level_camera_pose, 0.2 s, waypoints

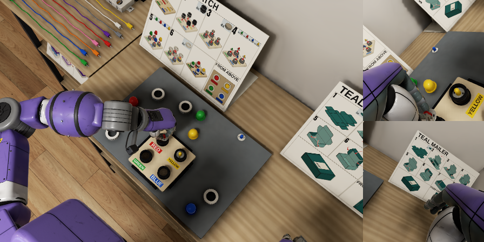R 180 718 17, 0 100 0, 77 0 63, 96, tips 15 -12 123, 21 106 124, 4 106 125, -13 107 122. L -55 888 362, 1 100 1, -91 1 -41, 0, tips 15 -36 124, 17 -55 125, 6 -45 63, -10 -42 57. Base. Camera 987, 0 91 42, 100 0 0
R545680254500600500577500563096t500500500i500500500m500500500r500500500 L486722340501600501409501459000t500500500i500500500m500500500r500500500 B500500500

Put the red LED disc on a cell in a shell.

L484726342500600500409500459000t501492497i501508497 B500499500
